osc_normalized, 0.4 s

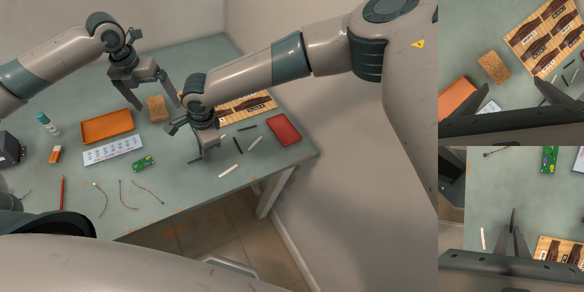R 466 175 18, 1 0 -100, 73 68 1, 16. L 558 364 88, 12 -21 -97, 16 -96 23, 128. Camera 122 24 636, 52 16 -84, 29 -96 0

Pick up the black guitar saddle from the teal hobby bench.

[0.001, -0.001, -0.038, -0.004, 0.003, 0.000, 0.76, 0.000, 0.000, 0.000, 0.000, 0.000, 0.000, -1.00]
